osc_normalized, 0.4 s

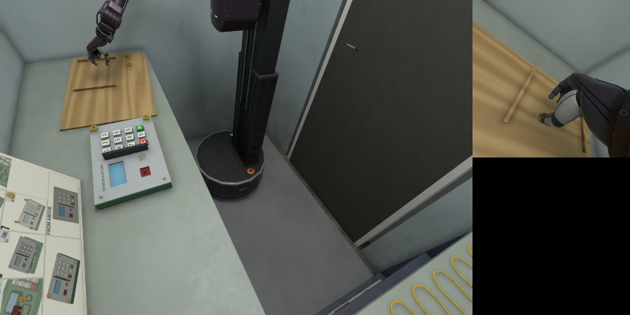R 610 -121 953, 0 0 -100, 98 -21 0, 20, tips 13 16 105, 13 62 105, 5 36 62, -9 34 55, -18 32 50. Base. Camera 437 983 1501, -28 -58 -77, -93 36 7

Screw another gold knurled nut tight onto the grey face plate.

[-0.005, 0.001, 0.003, 0.000, 0.000, 0.000, 0.50, 0.000, 0.000, 0.000, 0.000, 0.000, 0.000, 0.000, 0.000, 0.000, 0.000, 0.000, 0.000, 0.000, 0.000, 0.000, -0.351, -0.093, -0.262]
